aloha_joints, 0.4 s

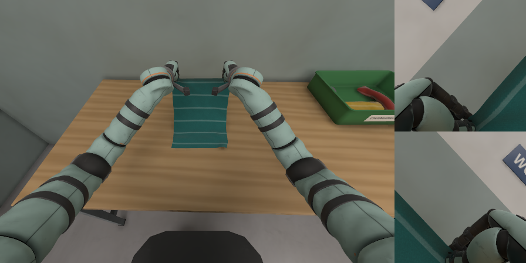R joints 55 20 -21 93 20 -77 59, 685 -110 210, 56 3 -83, 82 4 56, 0, tips 12 31 106, 18 41 105, 4 43 106. L joints 57 20 -24 90 20 -76 60, 688 83 210, 56 -4 -83, -82 7 -56, 0, tips 13 -31 105, 18 -42 105, 3 -38 105. Torso joints 224. Base. Head 0 43. Camera 153 0 541, 62 0 -79, 0 -100 0
[0.999, 0.343, -0.423, 1.579, 0.351, -1.326, 1.054, 0.00, 0.013, -0.031, 0.105, 0.018, -0.042, 0.105, 0.003, -0.038, 0.105, 0.953, 0.357, -0.363, 1.625, 0.355, -1.342, 1.024, 0.00, 0.012, 0.031, 0.106, 0.018, 0.041, 0.105, 0.004, 0.043, 0.106, 0.224, 0.000, 0.000, 0.000, -0.001, 0.752]

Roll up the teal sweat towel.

[1.048, 0.378, -0.421, 1.612, 0.247, -1.228, 1.070, 0.00, 0.016, -0.058, 0.092, 0.015, -0.023, 0.096, 0.004, -0.031, 0.101, 1.003, 0.383, -0.352, 1.651, 0.255, -1.241, 1.020, 0.01, 0.016, 0.061, 0.093, 0.015, 0.023, 0.096, 0.004, 0.033, 0.101, 0.225, 0.000, 0.000, 0.000, -0.001, 0.751]
